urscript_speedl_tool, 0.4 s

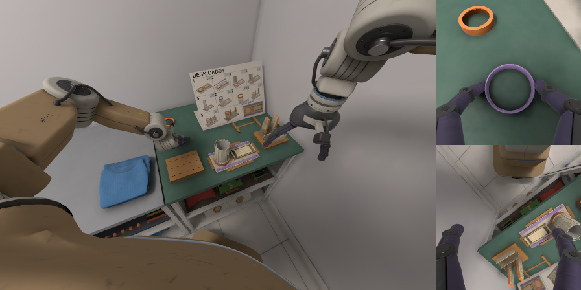R 211 321 251, 0 100 0, -95 0 32, 126, tips 0 -74 146, 0 74 147. L -211 572 511, -9 73 68, 99 0 13, 72, tips 0 46 146, 0 -42 147. Base. Head 19 50. Camera 588, 0 77 64, 100 0 0

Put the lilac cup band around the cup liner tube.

speedl(in_tool([0.000, 0.000, 0.000, 0.00, 0.00, 0.00]), a=5) # right
rq_move(0) # right
set_thumb([0.000, 0.000, 0.000]) # right
set_index([0.000, 0.000, 0.000]) # right
speedl(in_tool([0.009, -0.002, -0.011, 0.00, 0.00, 0.00]), a=5) # left
rq_move(147) # left
set_thumb([0.000, -0.023, -0.002]) # left
set_index([0.000, 0.029, -0.004]) # left
set_base([0.000, 0.000, 0.000])
set_head([0.00, 0.00])
